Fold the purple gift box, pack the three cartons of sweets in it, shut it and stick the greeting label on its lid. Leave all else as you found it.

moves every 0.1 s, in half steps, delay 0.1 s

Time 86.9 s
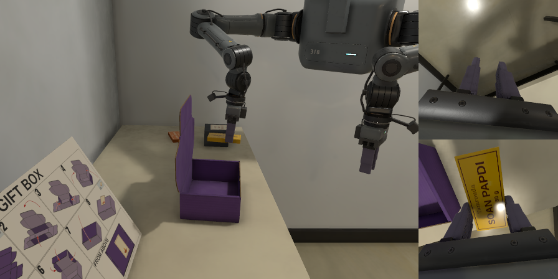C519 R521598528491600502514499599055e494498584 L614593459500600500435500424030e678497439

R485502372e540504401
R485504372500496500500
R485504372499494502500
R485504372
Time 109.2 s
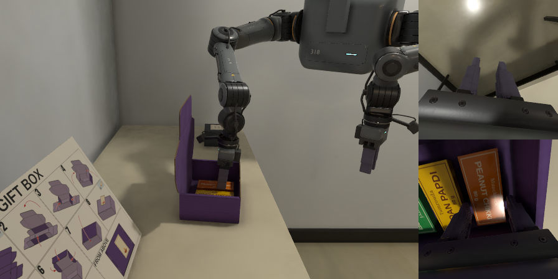C519 R513619491491600500509500600061e512513552 L614593459500600500435500424030e678497439

R505398503501504498497e480438519
R526420519499520497500
R545448539499536497500
R547474556499550497500e477486533
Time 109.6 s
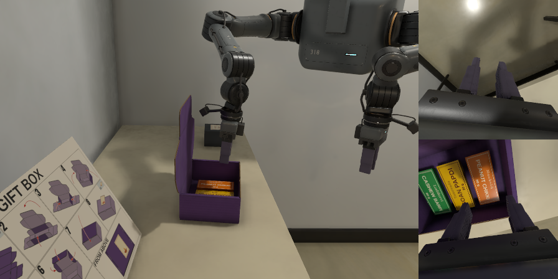C519 R517600493492600501519501598058e507500556 L614593459500600500435500424030e678497439

R540488564499558497497e478486536
R536494566497560496500e475490541
R536494566497562496497e478484540
R536494566497562496500
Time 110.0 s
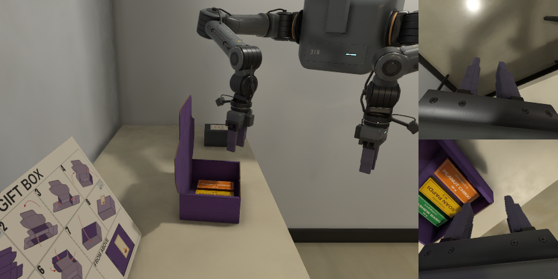C519 R526597507494600502559502581052e502498565 L614593459500600500435500424030e678497439

R536494566497562496497
R536496566499562497500e485486535
R536494566499560497497e487478532
R536492563497560496500e487494539
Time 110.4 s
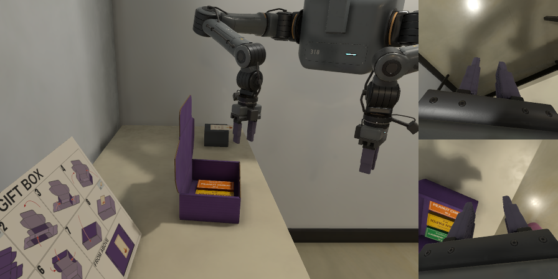C519 R534595522497600502589502546046e498496574 L614594459500600500435500424030e678497439

R535494565497562496497
R535494568497562496500
R535494561498558499497
R521498537498536499500
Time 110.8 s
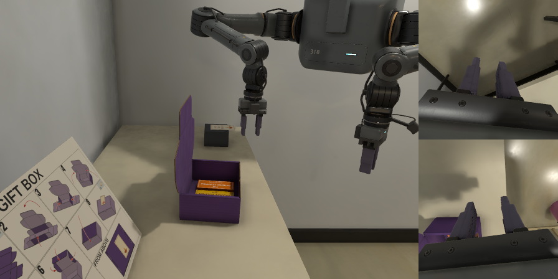C519 R542594536499600500600501501040e495496583 L614593459500600500435500424030e678497439

R508498511501512498497
hold
R499500497500500500497
hold
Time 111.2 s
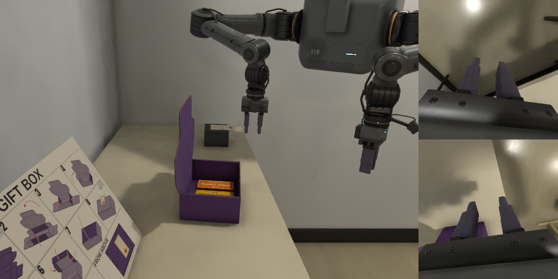C519 R543593539500600500600500490034e494497585 L614593459500600500435500424030e678497439

R499500502500500500497
hold
B501505494
B502512484
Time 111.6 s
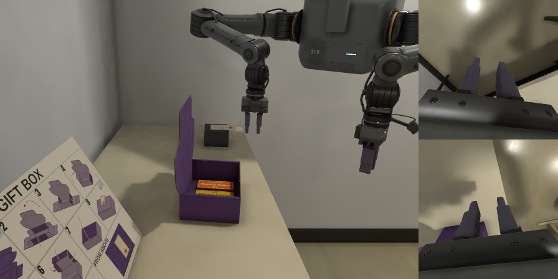C519 R543593539500600500600500490031e494497586 L614594459500600500435500424030e678497439

B504521473
B507530463
B509538453
B511544444
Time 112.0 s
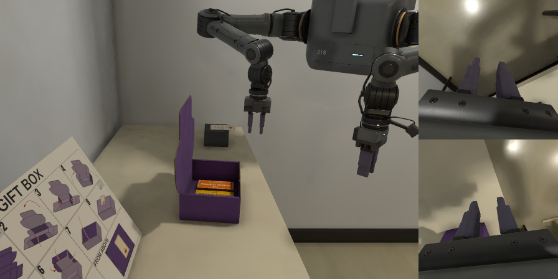C519 R547593539500600500598500481031e501497589 L610594453500600500428500430030e673497429

B512549436
B514553430
B515557427
B516559424
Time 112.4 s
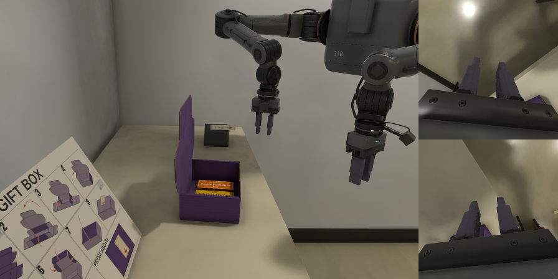C519 R554593537500600500592500462031e518497595 L598594440500600500416500446030e657497405

B516560423
R498500499 B516559423
B515557425
B514554429
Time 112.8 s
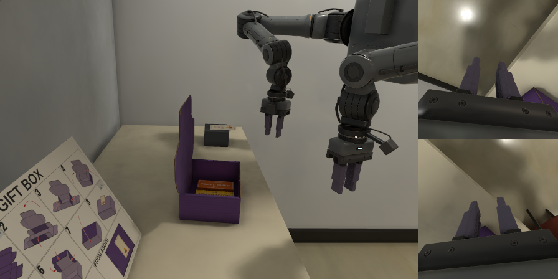C519 R562593532500600500581500441031e541497597 L582593427500600500405500467030e631497380

B513551435
B511545442
B509539450
B508532459
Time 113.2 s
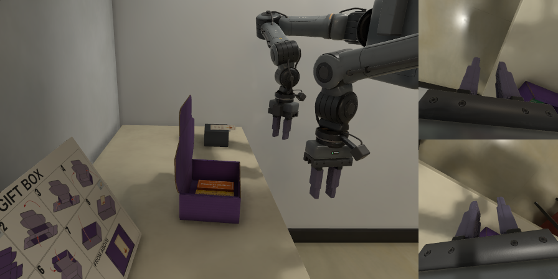C519 R568593527500600500568500427031e560497595 L567593420500600499401500486030e605497364

B506524469
B503515480
B501507491
hold
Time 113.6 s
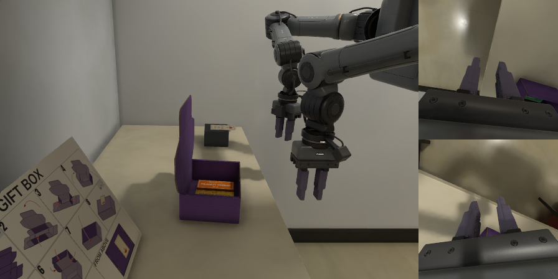C519 R569593524500600500562500421031e569497592 L560593418500600500400500495030e590497358

hold
hold
hold
R463476530515480506503e490440481 L463478472500522512504
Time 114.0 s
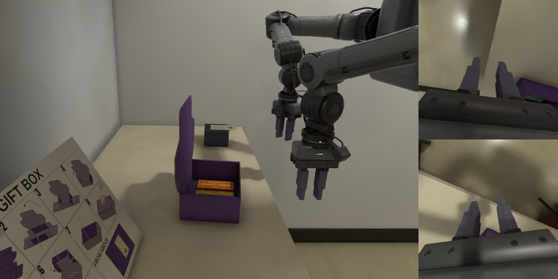C519 R569593525500600500562500421031e569497592 L560593418500600500400500495030e590497358

R426450559531458515507e486396460 L426456445499544522508
R407438567536450518500e494390458 L409444433499552527500
R410438571537450516511e503408465 L413446438500554528507
R410438571537452516500e509424475 L417448440500554528500
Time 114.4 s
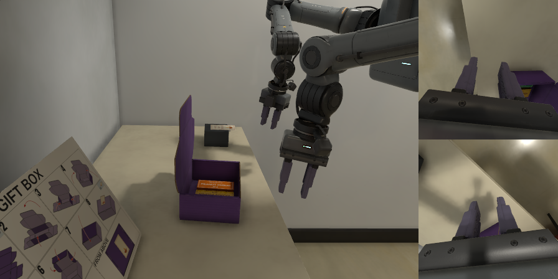C519 R554583537487597519581522445032e568480586 L545584407484599502405484526041e597494352

R409438568536452518507e514428476 L415448439499554527504
R408436566536452518500e518440487 L413446438499554527500
R408436566536452518504e521458503 L414446440500552528504
R411438565536452518500e524472518 L414446440500552528500
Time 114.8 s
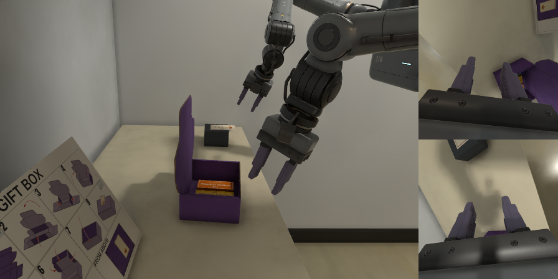C519 R534569551465587535590542486051e571465582 L526572393467594512428467560049e608492346

R411436565536450518504e528478527 L416446441499554527503
R409436564536450518500 L416444441499554527500
R409436559536452518504e540516568 L418444442499554527504
R414440555534454517500e548552594 L424448444499552527500
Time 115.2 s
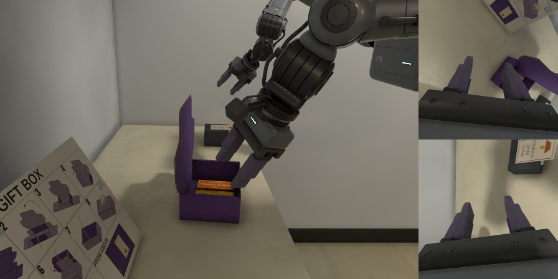C519 R514555566440570539580551531059e578460589 L507560380457586528465456582056e610490345

R418444553532454516500e561566603 L426450447499548527503
R433452534534454517500e560566589 L427452450500546525500
R447458509533456519500e556566572 L428454453500546525500
R463470479533456519500e552566559 L438456479495540534500
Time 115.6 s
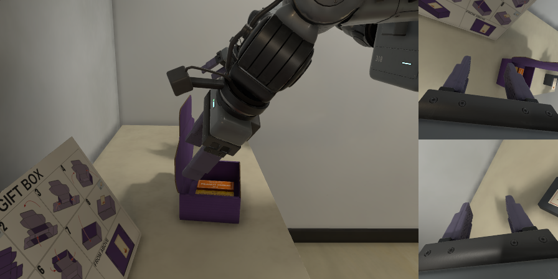C519 R498544574421553531557546568058e589471608 L491549369455577545506453588059e600487351

R479478456537454521500e545550543 L455464523491530545500
R491484442537454521500e534526528 L474476559488520550500e549514466
R493484439534454521500 L485480581486514554500
R491482435536454522500e512520511 L488476594487510557500
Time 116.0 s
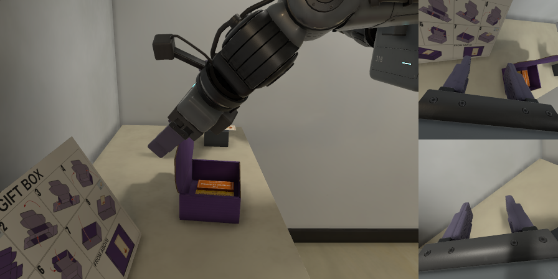C519 R493539565407535514525529592058e598481617 L482542376442564550539468586059e598487352

R492480436537454521500e508534511 L491476598488508558500
R493484434537452521500e507544513 L491476598488508558500
R493484434536452522500e504548509 L493476599488510558500
R493484434536452522500e502540505 L494476600488510558500
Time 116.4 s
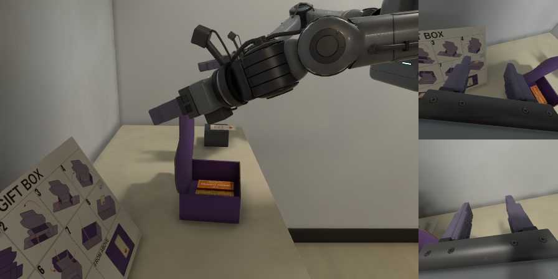C519 R491536551403521489489502599058e599487619 L479537397423540550553497584059e606493347

R496486434537452521500e501534503 L494476600488510558500
R498490451530462517500e503526504 L498482577491508545500
R499496477 L500492537497504521500
R500498491501494503500 L501498507502500505500
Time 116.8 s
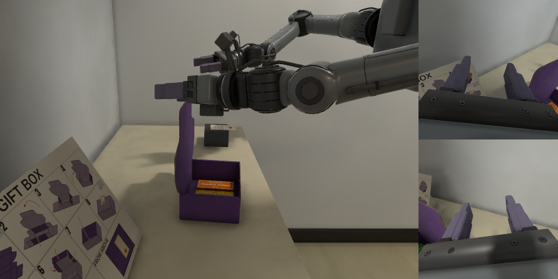C519 R490533540407514465462476589058e600494620 L479533415417515553555524580059e603499348

hold
hold
R500504500500500500500 L500504500
R500512500e500512500 L501512498e500512500
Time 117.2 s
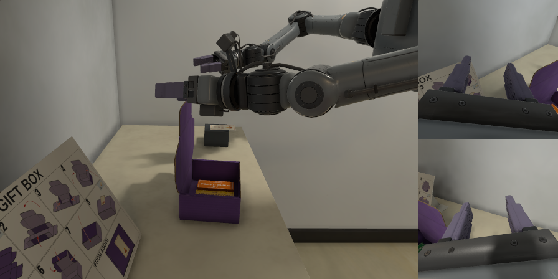C519 R490533539408513463461476589058e600494620 L479533416416513553555524580059e603500349

R501524498e500526500 L500524500e501526498
R502536501e502536501 L500536500e500538500
R502544501e500542500 L500544500e500544500
R500554500e497546498 L500554500e499546502
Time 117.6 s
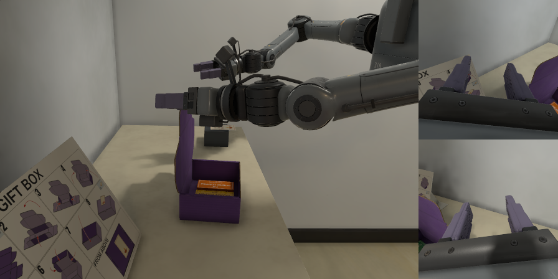C519 R490539539408513464461476589058e599499620 L479539415416513553555524580059e603505349

R500548500e497544498 L500550500e498542499
R500542500e500542500 L500542500e500540500
R500538500e500540500 L500538500e501540498
R500540500e500540500 L500540500e501540498
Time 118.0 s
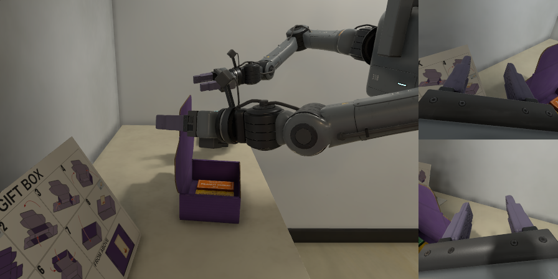C519 R490550539408513463461476589058e599509620 L479550416416513553555524580059e602514349

R500540500e500542500 L501540498e501542498
R500542500e500542500 L500540500e501542498
R500544500e500544500 L500544500e500544500
R500544500e500546500 L500544500e500544500
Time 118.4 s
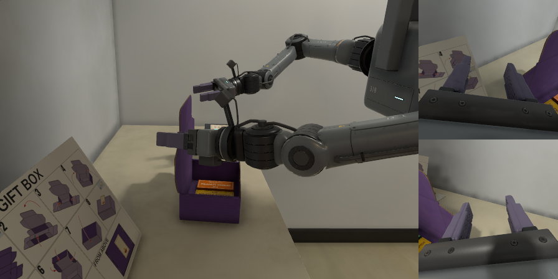C519 R490559539408513463461476589058e599518620 L479559416416513553555524580059e602524349

R500538500e500538500 L500538500e500538500
R500534500e500534500 L500534500e500534500
R500534500e500534500 L500534500e500534500
R500534500e500534500 L500532500e500534500
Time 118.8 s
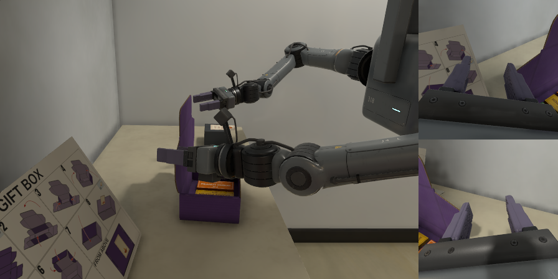C519 R490568539408513463461476589058e599527620 L479568416416513553555524580059e602532349

R500530500e502532501 L500530500e500534500
R500524500e503534502 L500526500e502534497
R500514500e503522502 L500514500
R500504500
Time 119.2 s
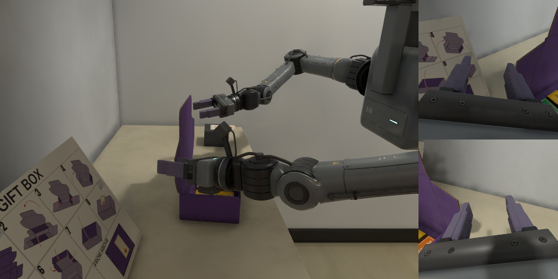C519 R490574539408513464461476589058e599534620 L479574415416514553555524580059e603540349

hold
hold
hold
R497502496 L499502502
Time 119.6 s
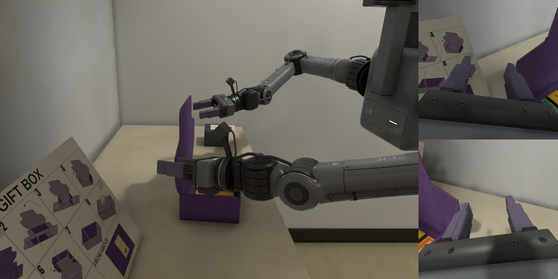C519 R490574539408513463461476589058e600535620 L479574415416513553555524580059e603541349

R484502484 L487502511
R466504472e463510479 L474502522
R454506467e456512473 L463502530
R458504469 L463504534
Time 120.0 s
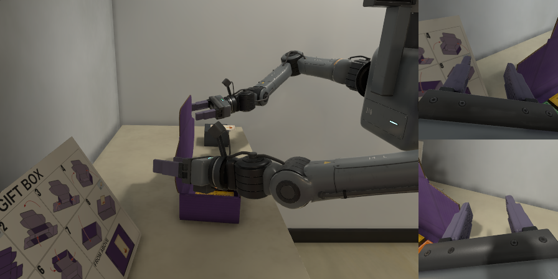C519 R485575535408513463461476589058e595536617 L475574419416513553555524580059e600541351

R474502472 L479506529
R497506477502498501500 L499506522499500502500
R523504483501498510500 L525504512500500512500
R543500489501500519500 L545502505501500519500
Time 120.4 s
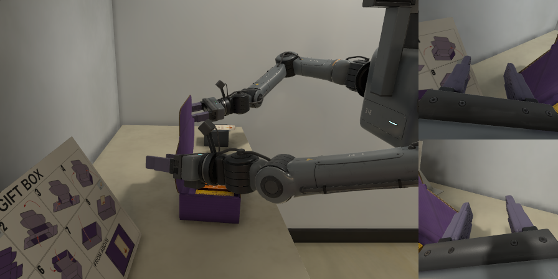C519 R481575530408512463461475589058e588537613 L472575425416512553554525580059e594542355

R552504488502500522503 L555504501503500520500
R553506484501500519503 L555506503502500517500
R548508479502500513503 L553508511499500513503e520508488
R545508473502498508500 L550510521500502509503
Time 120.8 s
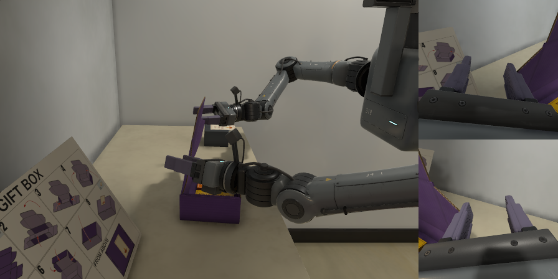C519 R492575528407499464466469589060e590542614 L483575424415499552550531581058e600546351

R539508460502494501500 L543510533499508502500
R526510453502488492500 L534510542498514492500
R507504456504472484500 L515506543494528483500
R489500462506456478500e514450512 L497502542491542479500e493484501
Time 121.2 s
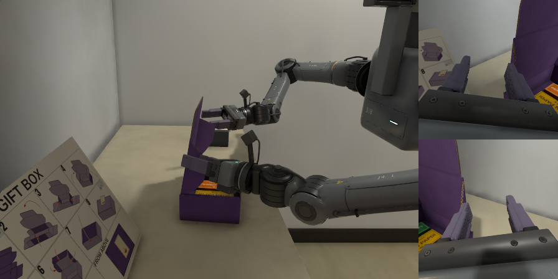C519 R499577519410501456458469585060e589544613 L491577431419501559556531577060e603546349

R479498468503448474500e508448507 L486500538490552476500e464470519
R479500472502446471500e494458494 L484500532492556473500e443460537
R479500472502444471500 L483498530492556473500
R482500471501442473500 L484498532494556474500
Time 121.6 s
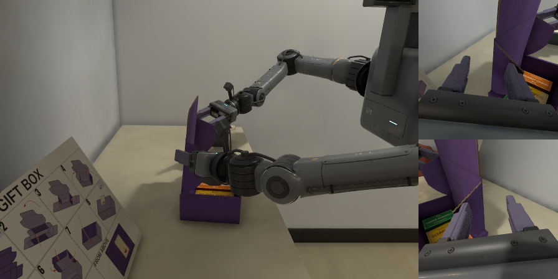C519 R495577513435518426424479562060e590535614 L488577439450518584586521547061e596540353

R484500471501442473500 L486500533496558475500
R486498472500444475500 L489498533495556476500
R489498475499454481500 L492498527496546482500
R493500480498462487500 L497500521499536486500
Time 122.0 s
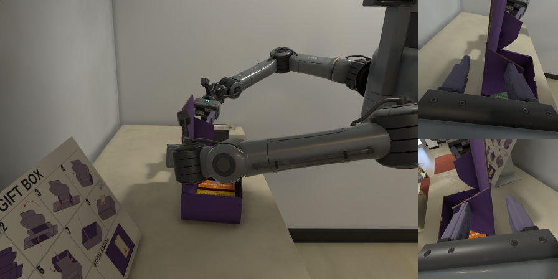C519 R491577507475527407403496525060e579532604 L485576445492527596600505507061e578539371

R496502482498466487500 L499504518500532488500
R503502483499468493495 L504504518499532493494
R517504482501468503500 L518504517499534502500
R532510484503472515491 L532510513498530515491
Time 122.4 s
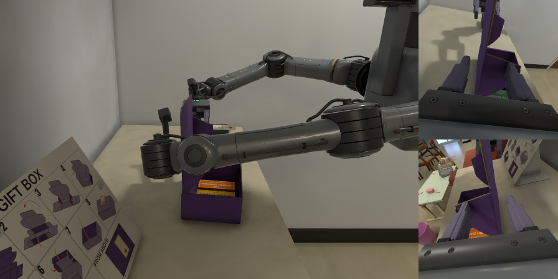C519 R491577504502528404400502499061e570535593 L486576448519528594598498481061e566544392

R545518486503480527500 L543520506500520528500
R550522489503488536500 L548526497503510536500
R548526492504496541500 L549528495504504541500
R544528495505500544500 L545528498505502544500
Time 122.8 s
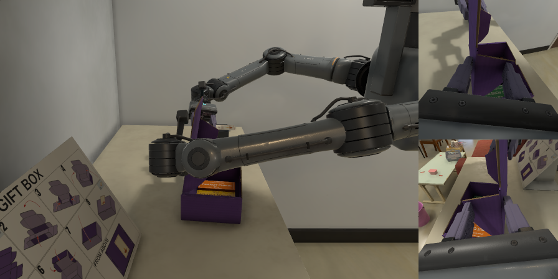C519 R500580501508532406403481486052e569532592 L495580449524532591593519469052e567542388

R540530497504500546500e527482534 L540530497505500544500
R538536498504500546497e530502537 L537534495504500546497
R535538499504500546500e526516535 L534538496502500545500
R531540499504500546500e523518529 L530540496502500545500e526480466
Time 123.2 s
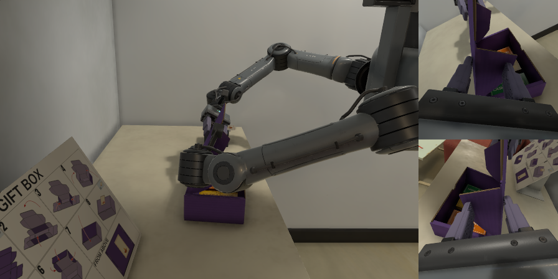C519 R508587501495536407415449485052e575528599 L503587448513536593581551469052e575534375

R528542500506500547500e518514521 L527542497503500548500e526490466
R523540499505500540500 L523536497503500540500e520498472
R513520498503500520500 L513520498502500522500
hold
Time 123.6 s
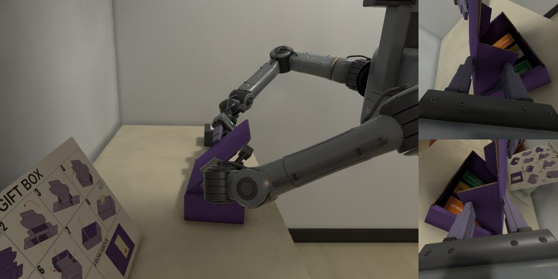C519 R513595501484535408435426483049e580531604 L509595447501536593561574471049e580531368

hold
R498500499500500500500
hold
hold
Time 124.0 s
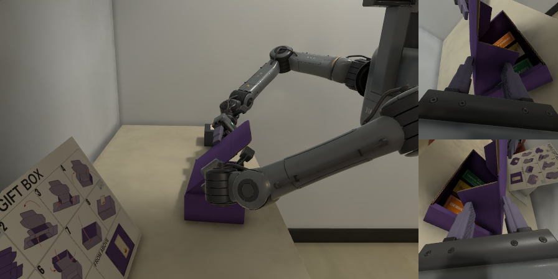C519 R513595501484535408435426483049e580531605 L508595447501535594560574471049e581532367

hold
R500500530499502490503e517514519
R497502555496506479507e531520531
R488502546494512462500
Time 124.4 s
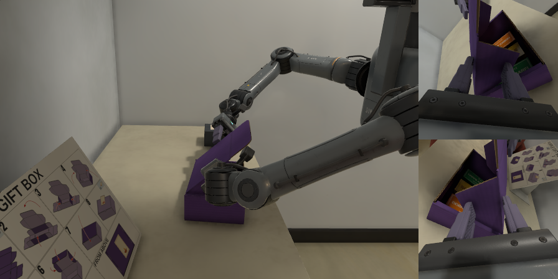C519 R513595505485535408431429484049e581532606 L508595447501535593561574471049e581532368

R481502517491516447513
R475500500490518440500
R474502497491518438506
R475500500490520440500
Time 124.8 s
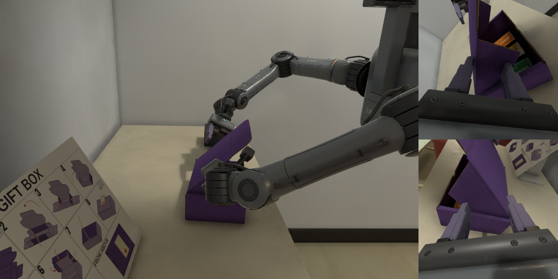C519 R509596508488535407408462498068e582536607 L508595447501535594561574471049e581532367

R476502502489520439505
R476502502489520439500
R475500500490518440506
R475500500491518438500
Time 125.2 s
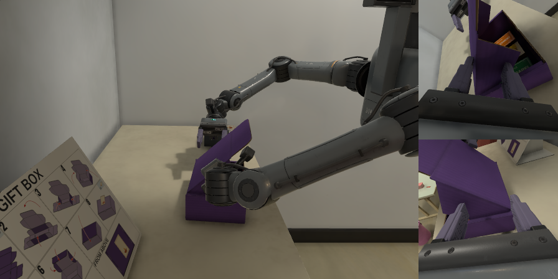C519 R503596509490532406401508513079e580541605 L509595447501535594561574471050e581532367

R474502501491520438506
R476502502490520440500
R476502498490520440504
R476506482490518444500
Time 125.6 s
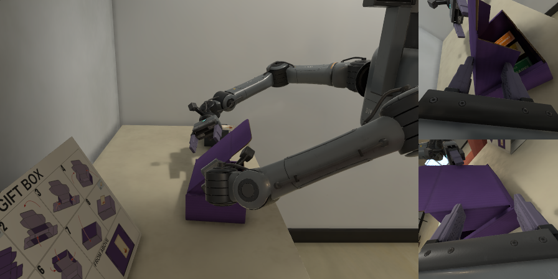C519 R497596509491530405419553524089e577546602 L508595447501535594561574471050e581532367

R478512462492514452500
R484518443495508472500
R491520431
R496520434
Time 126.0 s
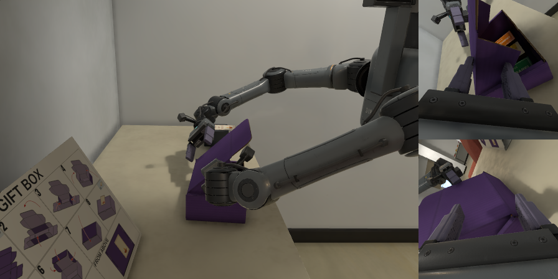C519 R493599499492527404440575527089e573552595 L508595447501535594561574471049e581532367

R495516447500502500494
R502510471501500503500
R509506491501498507500 L499498497501498498497
R508504502 L495478476501492494500
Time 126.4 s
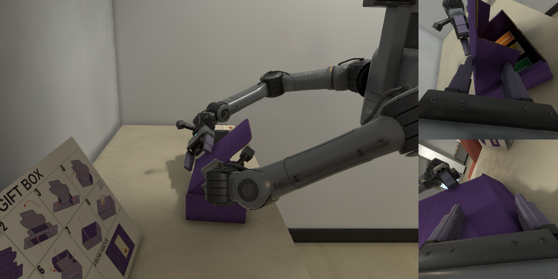C519 R493602490491528404439574527089e569555588 L508595447501535594561574471049e581532367

L492454457501484487490e537484463
L505434462501470473500e563478441
L523422483503458463493e582476431
L534418496503452458500e590484433
